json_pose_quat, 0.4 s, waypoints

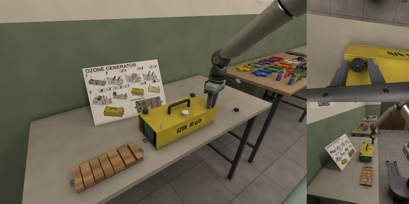R 538 -106 115, 0 0 -100, -23 97 0, 38. Base. Camera 129 468 511, 74 -44 -51, -52 -85 -1
{"arm": {"position": [0.538, -0.106, 0.115], "rotation": [0.000, 0.115, -0.993, -0.002], "gripper": 0.038}, "base": [0.000, 0.000, 0.000]}

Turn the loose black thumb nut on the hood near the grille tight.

{"arm": {"position": [0.538, -0.105, 0.116], "rotation": [0.001, 0.538, -0.843, -0.001]}}
